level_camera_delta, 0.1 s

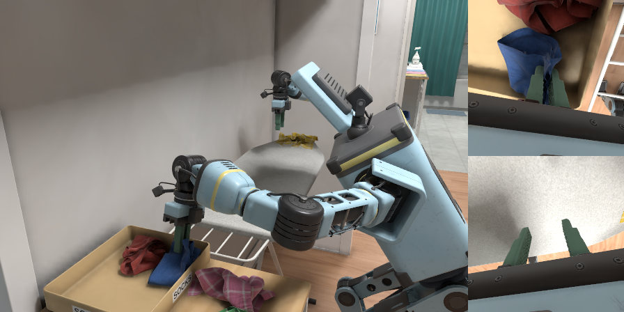R 202 425 1645, 0 100 0, 38 0 92, 49. L -142 542 853, -14 97 -20, 53 25 81, 9. Base. Camera 1466, 0 33 95, 100 1 0

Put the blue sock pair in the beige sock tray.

L503508506500500500495 B500500500
